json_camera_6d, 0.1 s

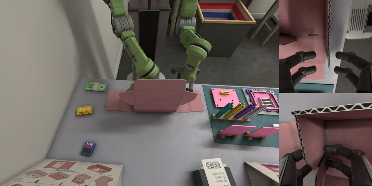R -27 41 761, -23 54 81, 97 15 18, 0, tips 18 -11 130, 18 4 129, -18 6 129, -18 -9 131. L 244 -39 763, 2 54 84, 2 -84 54, 40, tips 19 28 131, 18 -28 131, -18 -28 131, -18 28 130. Base. Camera 661, -1 -55 -84
{"right": {"position": [-0.027, 0.041, 0.761], "rotation": [0.027, -0.828, 0.559, 0.972, 0.152, 0.178], "gripper": 0.000, "thumb": [0.018, -0.011, 0.130], "index": [0.018, 0.004, 0.129], "middle": [-0.018, 0.006, 0.129], "ring": [-0.018, -0.009, 0.131]}, "left": {"position": [0.244, -0.039, 0.763], "rotation": [-1.000, -0.009, 0.025, 0.021, -0.840, 0.542], "gripper": 0.040, "thumb": [0.019, 0.028, 0.131], "index": [0.018, -0.028, 0.131], "middle": [-0.018, -0.028, 0.131], "ring": [-0.018, 0.028, 0.130]}, "base": [0.000, 0.000, 0.000]}

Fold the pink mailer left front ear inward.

{"right": {"position": [-0.030, 0.044, 0.774], "rotation": [0.027, -0.836, 0.547, 0.965, 0.166, 0.205], "gripper": 0.000, "thumb": [0.018, -0.002, 0.125], "index": [0.018, -0.008, 0.121], "middle": [-0.018, -0.007, 0.121], "ring": [-0.018, 0.008, 0.121]}, "left": {"position": [0.246, -0.014, 0.780], "rotation": [-0.998, -0.040, 0.042, 0.056, -0.835, 0.547], "gripper": 0.040, "thumb": [0.019, 0.028, 0.131], "index": [0.018, -0.028, 0.130], "middle": [-0.018, -0.028, 0.131], "ring": [-0.018, 0.027, 0.130]}, "base": [0.000, 0.000, 0.000]}
